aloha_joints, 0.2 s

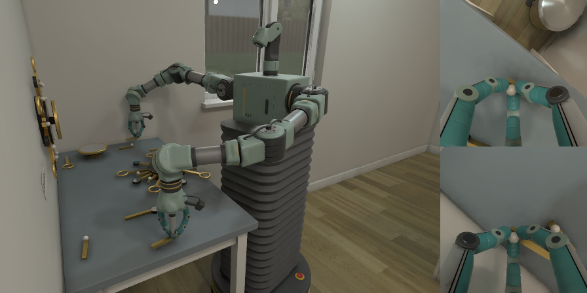R joints 2 101 -39 67 -85 71 121, 257 -755 896, -1 -5 -100, 99 11 -2, 8, tips 0 -12 146, 11 6 146, -10 6 146. L joints 80 13 -87 54 -130 102 62, 630 109 874, 0 0 -100, 61 79 0, 9, tips 0 11 146, 14 -8 146, -10 -6 147. Torso joints 377. Base. Camera 1022 684 1404, -67 -66 -35, -70 71 1
[1.401, 0.229, -1.522, 0.944, -2.270, 1.783, 1.076, 0.07, 0.000, 0.011, 0.146, 0.014, -0.008, 0.146, -0.010, -0.006, 0.147, 0.035, 1.764, -0.685, 1.172, -1.486, 1.245, 2.114, 0.06, 0.000, -0.012, 0.146, 0.011, 0.006, 0.146, -0.010, 0.006, 0.146, 0.377, 0.000, 0.000, 0.000]

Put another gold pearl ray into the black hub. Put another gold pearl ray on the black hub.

[1.444, 0.255, -1.537, 1.104, -2.265, 1.834, 1.089, 0.00, 0.000, -0.001, 0.140, 0.001, 0.000, 0.140, 0.005, 0.003, 0.137, 0.054, 1.818, -0.688, 1.358, -1.509, 1.195, 2.032, 0.00, 0.000, 0.002, 0.139, -0.008, -0.004, 0.134, 0.008, -0.005, 0.134, 0.377, 0.000, 0.000, 0.001]
